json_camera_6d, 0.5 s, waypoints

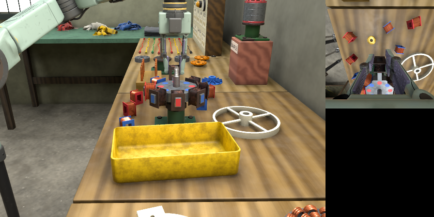R 32 -119 808, 1 92 38, 100 -1 0, 29. Base. Camera 328, -1 -92 -38
{"arm": {"position": [0.032, -0.119, 0.808], "rotation": [-0.006, -0.381, 0.925, 1.000, -0.007, 0.003], "gripper": 0.029}, "base": [0.000, 0.000, 0.000]}

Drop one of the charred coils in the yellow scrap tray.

{"arm": {"position": [0.041, -0.173, 0.725], "rotation": [0.096, -0.386, 0.918, 0.995, 0.032, -0.090], "gripper": 0.021}, "base": [0.000, 0.000, 0.000]}
